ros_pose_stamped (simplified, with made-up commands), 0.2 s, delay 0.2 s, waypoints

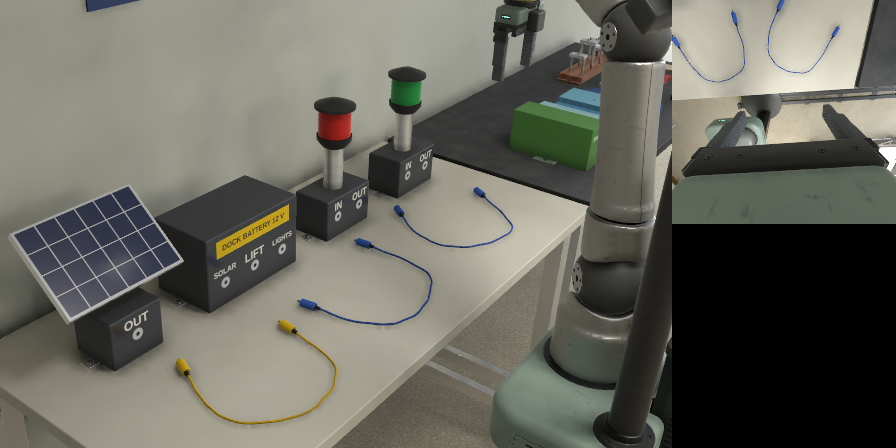R 372 -266 401, 0 0 -100, 0 -100 0, 110. Camera -276 1196 900, 51 -71 -48, -80 -60 3
pose: {position: {x: 0.3724, y: -0.2655, z: 0.4014}, orientation: {x: -1.000, y: 0.000, z: 0.000, w: 0.000}}
gripper: {position: 0.1100}

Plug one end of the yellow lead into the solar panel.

pose: {position: {x: 0.3735, y: -0.2554, z: 0.3985}, orientation: {x: -1.000, y: 0.000, z: 0.000, w: 0.000}}
gripper: {position: 0.1030}
